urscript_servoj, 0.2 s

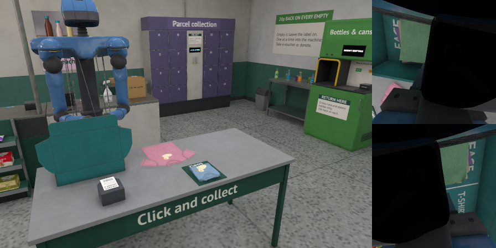R joints -29 -9 110 0 -98 -61, 357 -67 89, 5 2 -100, 100 0 5, 34. L joints -32 -7 108 0 -98 -58, 357 42 90, 5 -3 -100, -100 0 -5, 35. Torso joints 806. Base. Camera 1963 -192 830, -84 43 -34, 46 89 -1
servoj([-0.5001, -0.1493, 1.9173, -0.0082, -1.7112, -1.0730]) # right
rq_move(163) # right
servoj([-0.5645, -0.1159, 1.8873, -0.0062, -1.7129, -1.0064]) # left
rq_move(161) # left
set_torso([0.806])
set_base([0.000, 0.000, 0.0000])

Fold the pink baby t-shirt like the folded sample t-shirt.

servoj([-0.4897, -0.1233, 1.9782, -0.0162, -1.7835, -1.0776]) # right
rq_move(155) # right
servoj([-0.5490, -0.0894, 1.9467, -0.0142, -1.7847, -1.0246]) # left
rq_move(153) # left
set_base([0.000, 0.000, 0.0001])
